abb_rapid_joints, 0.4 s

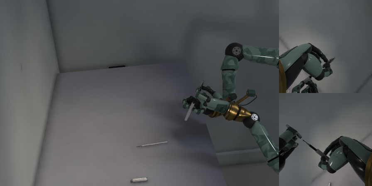R joints 107 13 33 104 -31 89 52, 502 -11 167, 50 85 20, 78 -53 33, 0, tips 15 28 91, 16 46 91, 6 37 58. L joints 34 11 137 117 -46 40 -25, 469 -7 252, 50 -77 39, -77 -61 -21, 0, tips 15 -29 91, 16 -45 91, 5 -37 57. Torso joints 526. Camera 686 1321 1022, -1 -87 -50, -100 6 -8
T_ROB_R: MoveAbsJ [106.6,13.2,33.1,104.1,-31.5,89.4,52.1], vmax, fine, tool0;
T_ROB_R: g_MoveTo 0.5;
T_ROB_R: Set_thumb [14.6,28.4,91.0];
T_ROB_R: Set_index [15.8,45.9,90.8];
T_ROB_R: Set_middle [5.6,37.1,57.9];
T_ROB_L: MoveAbsJ [34.0,11.4,136.8,116.5,-45.9,40.3,-25.3], vmax, fine, tool0;
T_ROB_L: g_MoveTo 0.0;
T_ROB_L: Set_thumb [14.6,-28.5,90.8];
T_ROB_L: Set_index [15.9,-45.5,91.5];
T_ROB_L: Set_middle [5.3,-36.5,56.7];
Set_torso [526.0];

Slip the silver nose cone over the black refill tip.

T_ROB_R: MoveAbsJ [106.5,13.1,33.1,104.0,-31.5,89.4,52.2], vmax, fine, tool0;
T_ROB_R: g_MoveTo 0.0;
T_ROB_R: Set_thumb [15.5,35.1,88.0];
T_ROB_R: Set_index [16.7,40.9,88.3];
T_ROB_R: Set_middle [5.6,37.1,58.1];
T_ROB_L: MoveAbsJ [32.1,11.4,136.8,113.7,-55.1,36.9,-15.1], vmax, fine, tool0;
T_ROB_L: g_MoveTo 0.1;
T_ROB_L: Set_thumb [14.7,-30.9,89.8];
T_ROB_L: Set_index [16.2,-43.4,90.3];
T_ROB_L: Set_middle [5.3,-36.5,56.8];
